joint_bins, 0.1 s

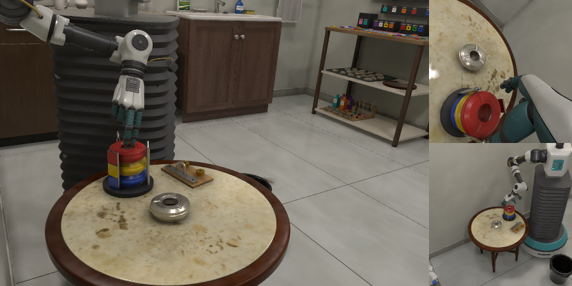R joints -50 35 132 -8 -87 97, 118 -398 673, -24 7 -97, 29 -95 -14, 96, tips 15 -13 123, 24 106 124, 6 106 125, -10 41 66, -21 39 59. Torso joints 264. Base. Camera 374 -1310 1030, -3 92 -38, 100 6 6

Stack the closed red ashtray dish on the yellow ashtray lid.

128 126 128 124 133 121 255 128 134 128 128 123 129 128 124 128 128 128 128 128 128 128 128 128 128 128
